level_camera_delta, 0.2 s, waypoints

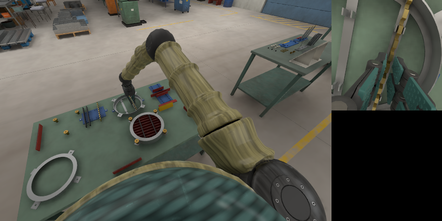R -288 738 747, 0 100 0, 87 0 49, 13. Base. Camera 776, 0 76 65, 100 0 0

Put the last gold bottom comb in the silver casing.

R498470499500505500500 B500500500
